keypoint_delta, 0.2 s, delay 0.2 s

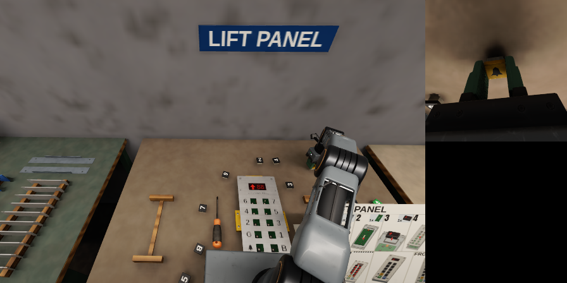R 492 731 556, -1 100 0, 99 0 17, 29. Base. Camera 758, 0 72 70, 100 0 0

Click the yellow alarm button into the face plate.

R493464495530501505473501496 B500500500
